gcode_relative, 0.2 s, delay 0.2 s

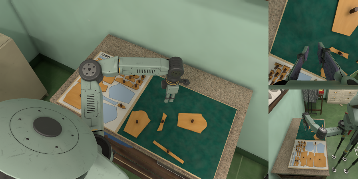R 706 -49 79, 0 1 -100, -78 -63 -1, 28. Base. Camera 136 -262 1042, 44 34 -84, 59 -81 -2

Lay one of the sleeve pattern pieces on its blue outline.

G91 G1 X-7.5 Y-50.5 Z-3.0 A0.3 B-0.2 C-11.1 S27.9
